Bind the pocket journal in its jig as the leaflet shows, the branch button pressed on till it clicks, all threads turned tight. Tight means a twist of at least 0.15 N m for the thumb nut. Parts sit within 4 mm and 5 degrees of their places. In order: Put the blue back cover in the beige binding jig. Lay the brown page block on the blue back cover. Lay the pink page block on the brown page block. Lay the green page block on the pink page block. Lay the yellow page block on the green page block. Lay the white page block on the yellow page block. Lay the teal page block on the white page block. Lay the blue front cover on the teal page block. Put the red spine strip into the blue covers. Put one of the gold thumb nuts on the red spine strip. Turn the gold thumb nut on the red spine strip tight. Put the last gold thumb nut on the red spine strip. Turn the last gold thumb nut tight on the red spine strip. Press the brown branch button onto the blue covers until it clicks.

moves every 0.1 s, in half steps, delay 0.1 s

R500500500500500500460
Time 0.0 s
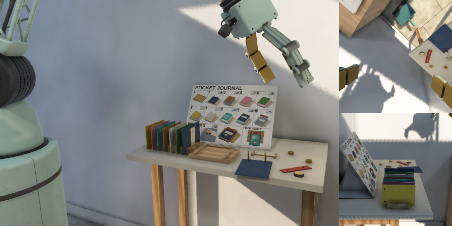C510 R572514441552585503488504599176e451352435

R498502504496492498460
R496508511489482499460
R492514519480466498460
R491518525473454495460
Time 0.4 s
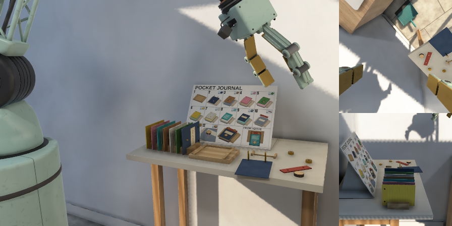C510 R571515442552585503479509597153e451352435

R487520528468446495460
R483526536463436496463
R482528542459428494500
R483530544458426492500
